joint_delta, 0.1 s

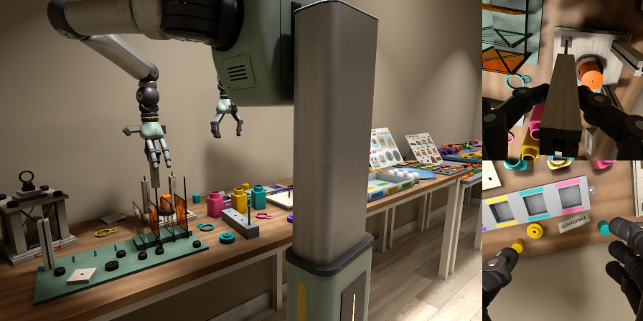R joints 112 38 -116 109 -72 12 86, 505 -197 328, 0 0 -100, 27 96 0, 84, tips 0 -51 145, 23 49 147, 0 51 147, -23 49 147. L joints 99 28 -115 100 -69 6 -22, 510 145 245, -4 1 -100, 100 -6 -4, 17, tips 0 18 143, 23 -77 145, 0 -16 146, -23 -78 145. Torso joints 926. Base. Camera -416 543 426, 74 -65 -18, -66 -75 -2

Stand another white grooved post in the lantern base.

R500500500500500500500501t500500500i500500500r500500500 L495499498497503496499485t500471485i500500500m500542472r500500500 B500500500
